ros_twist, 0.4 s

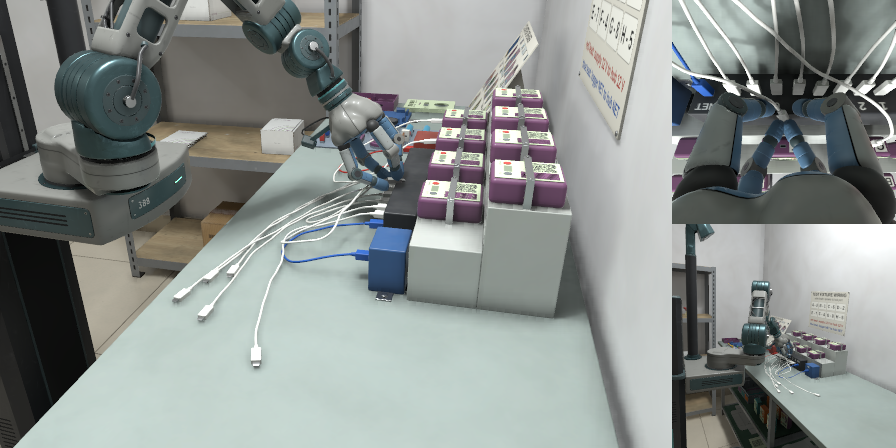R 556 201 892, 61 3 -79, 53 73 44, 19, tips 0 -28 158, 28 0 158, 0 9 157, -10 0 157. Base. Camera 743 -795 1276, -26 86 -44, 96 28 -1

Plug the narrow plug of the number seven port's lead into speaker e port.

twist: {linear: {x: 0.000, y: 0.006, z: -0.003}, angular: {x: 0.00, y: 0.00, z: 0.00}}
gripper: {position: 0.004}
thumb: {thumb_x: 0.000, thumb_y: 0.000, thumb_z: 0.000}
index: {index_x: 0.000, index_y: 0.000, index_z: 0.000}
middle: {middle_x: 0.000, middle_y: 0.000, middle_z: 0.000}
ring: {ring_x: 0.000, ring_y: 0.000, ring_z: 0.000}
cmd_vel: {linear: {x: 0.000, y: 0.000}, angular: {z: 0.000}}
